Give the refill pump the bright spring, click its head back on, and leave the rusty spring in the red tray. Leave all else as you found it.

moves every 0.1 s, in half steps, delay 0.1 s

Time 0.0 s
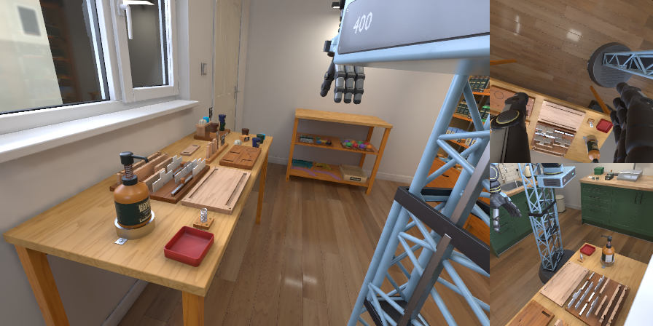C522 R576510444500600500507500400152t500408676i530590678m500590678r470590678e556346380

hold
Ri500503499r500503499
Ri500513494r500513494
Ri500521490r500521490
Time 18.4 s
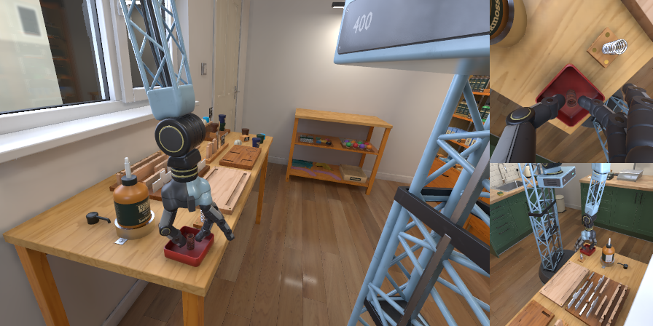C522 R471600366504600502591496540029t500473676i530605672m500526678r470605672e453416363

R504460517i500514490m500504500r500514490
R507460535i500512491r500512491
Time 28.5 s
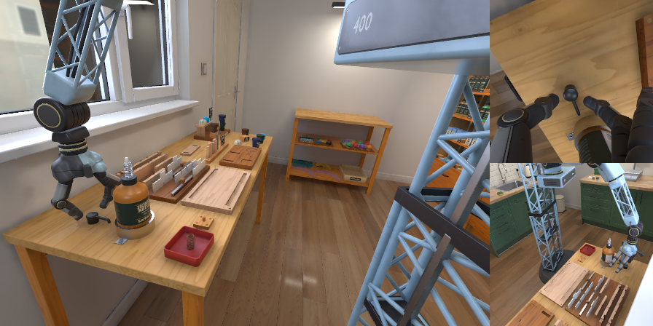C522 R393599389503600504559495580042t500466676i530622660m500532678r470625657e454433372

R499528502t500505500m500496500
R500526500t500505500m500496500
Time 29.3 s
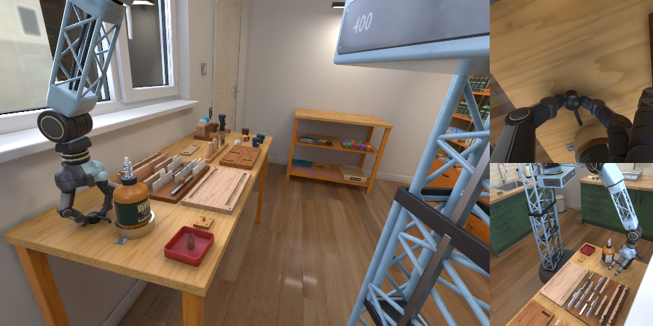C522 R393605389503600504559496580027t500475676i530623659m500525678r470625657e453440371

Rt500528487i500494505m500457478r500493506
R500500500t500530485i500492506m500454474r500491507
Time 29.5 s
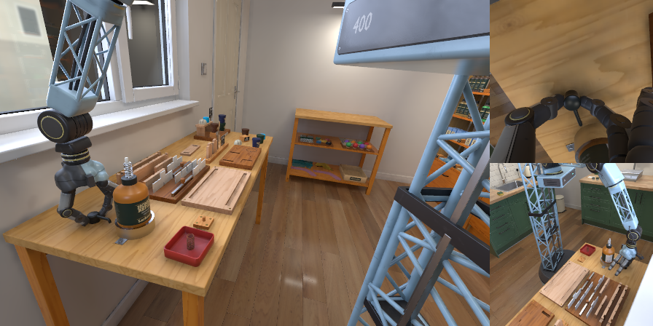C522 R393605389503600504559495580023t500477675i530618663m500523677r470621660e453440371

Rt500531485i500493505m500454474r500490507
R500490500i500495503r500493505
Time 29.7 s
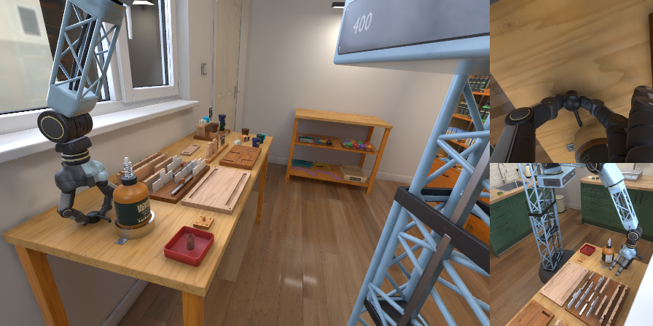C522 R393605389503600504559495580022t500477675i530613667m500522677r470614666e453440371

R500472500t500530486i500498501r500497502
R500442500
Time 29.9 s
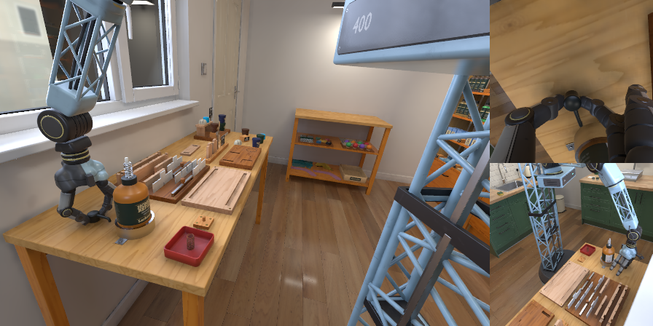C522 R393603389503600504559495580022t500478675i530605672m500522677r470606671e454438371

R502414501e514422504
R507396500e518408504
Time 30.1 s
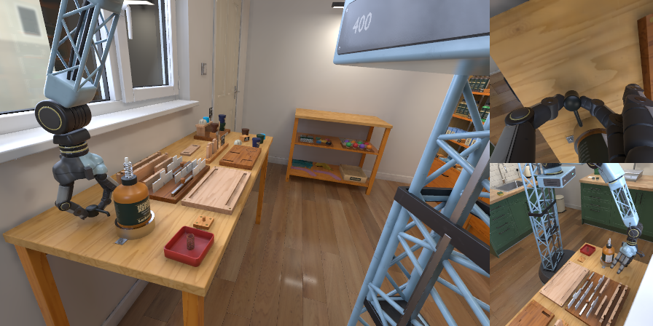C522 R393595389502600504559496580022t500478675i530603673m500522677r470605672e455430371

R513386498e524400503
R517384496e529398502
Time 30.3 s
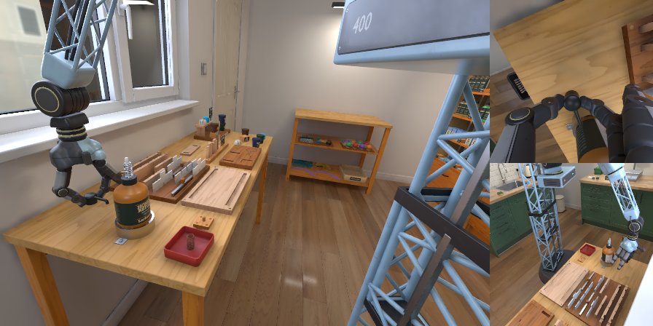C522 R394586389502600504559496580022t500478675i530603673m500522677r470605672e456425371

R524386496e535398500
R533388497e539400498
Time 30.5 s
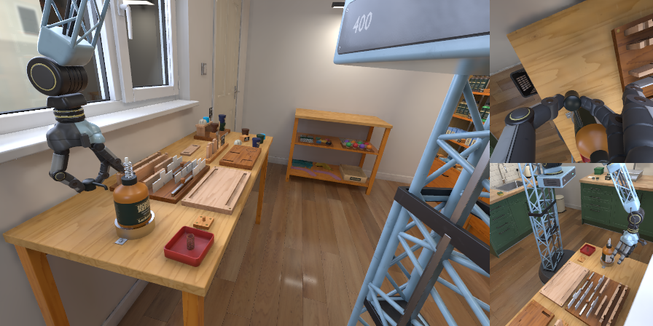C522 R396575389502600504559496580022t500478675i530603673m500522677r470605672e459414371

R543392496i500505497r500503498e545398495
R556400492e551400494
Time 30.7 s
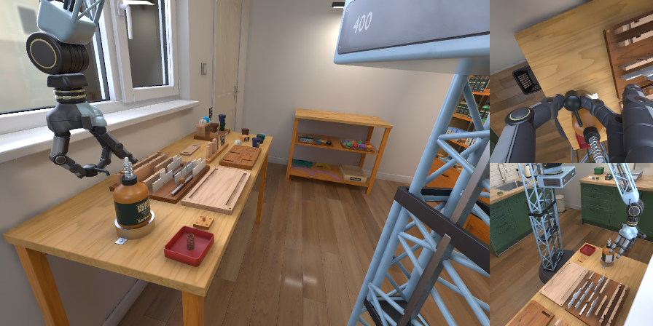C522 R401561388502600504559496580022t500478675i530603673m500522677r470605672e465397370

R570410489e555404494
R585426489e555412494
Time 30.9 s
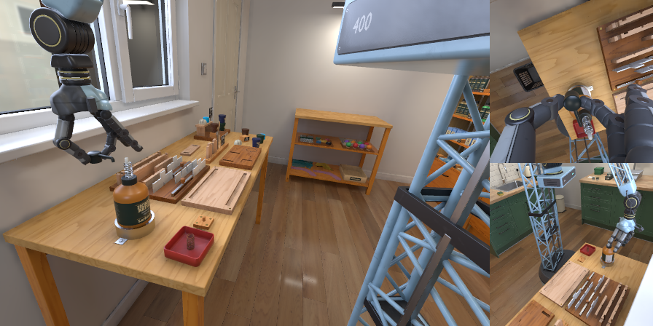C522 R406553388502600504559495580022t500478675i530606672m500522677r470605672e468392370

R596448486e553426495
R590476487e540448496
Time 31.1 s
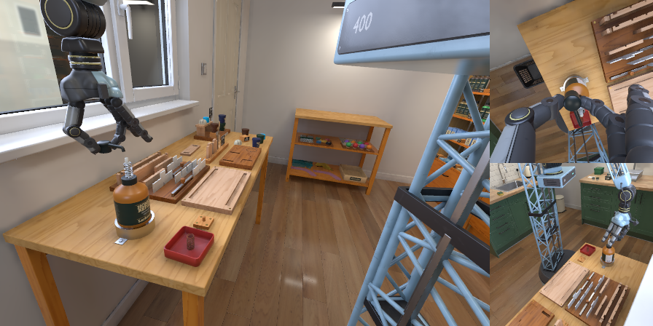C522 R415546386502600504559496580022t500478675i530608671m500522677r470605672e473383369

R569500491e521476501
R539512494e506494501
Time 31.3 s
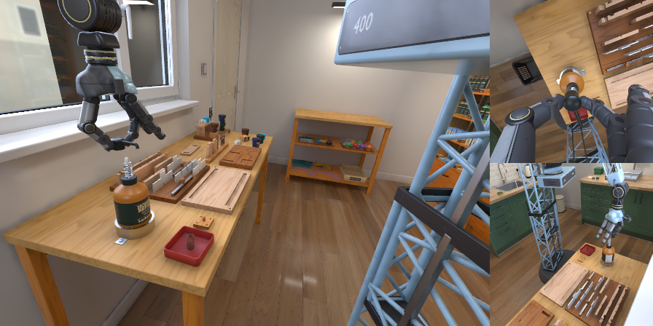C522 R424544385502600504559496580022t500478675i530608671m500522677r470605672e478376368

R515510498e501502503
hold
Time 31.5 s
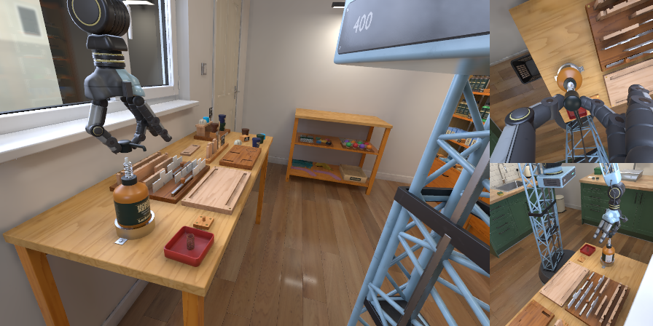C522 R427546385502600504559496580022t500478675i530608671m500522677r470605672e479375368

R500498500
hold
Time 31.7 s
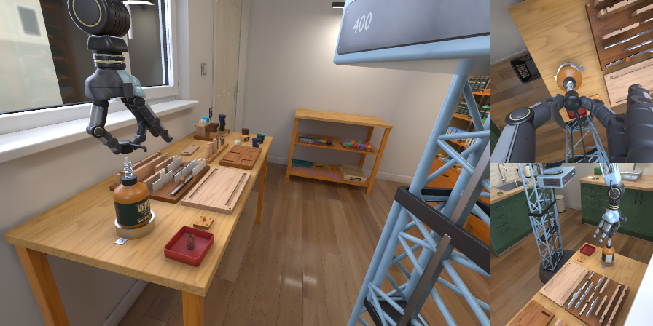C522 R427546385502600504559496580022t500478675i530608671m500522677r470605672e479375368

R500504500
R499512497
